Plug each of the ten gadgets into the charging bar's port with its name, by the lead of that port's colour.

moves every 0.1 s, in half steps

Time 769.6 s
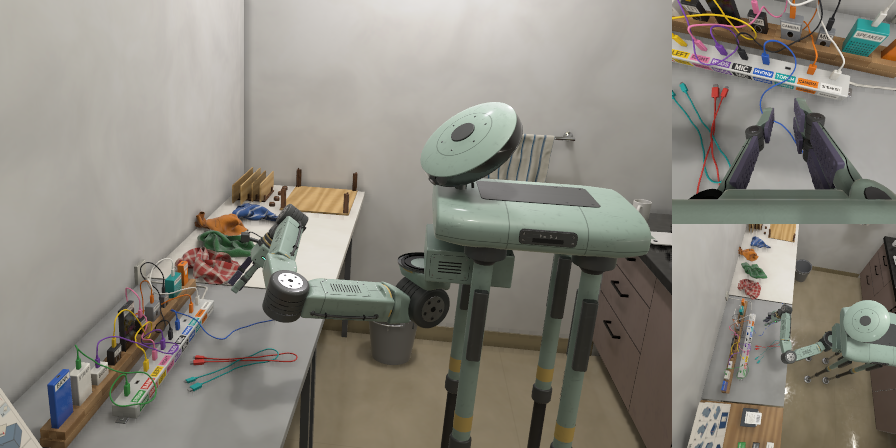C518 R441697686441581492487500599025e479664602

R555508541506484464500e499442541
R554512538506484462500e502450538
R552514537508486465500e498472535
R554516538510486465500e491502533
R554518538512484466500e491508524
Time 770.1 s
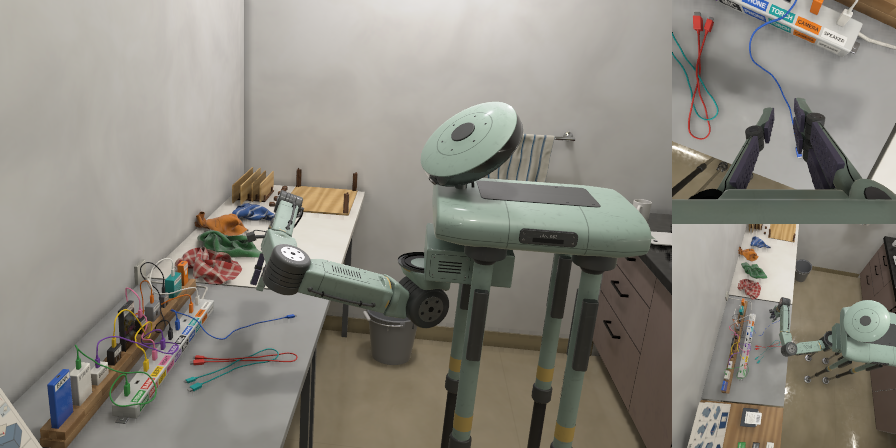C518 R454699695469595491474500597025e478655612

R550518535512484466500e496498520
R552518536512484466500e494510515
R548520534514484466500e488532511
R545522531515484469500e488540505
R539522525511486474500e491536502
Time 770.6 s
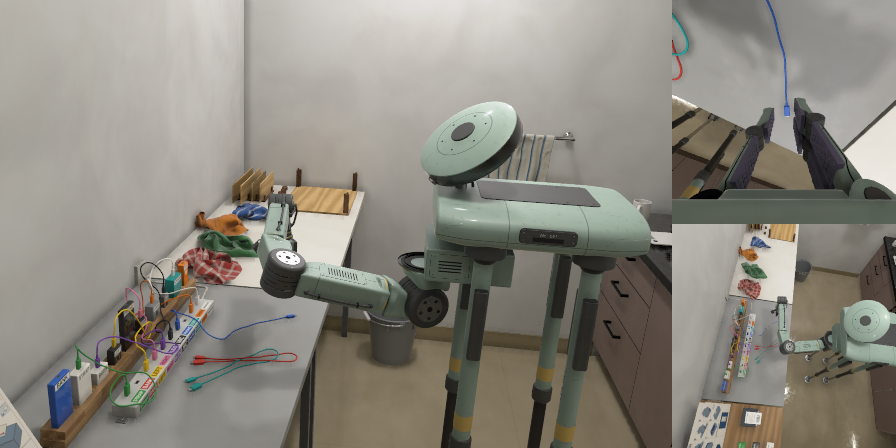C518 R469705706503600502458500591025e476660616

R528516518510490480500
R516510511506494487500
hold
hold
hold
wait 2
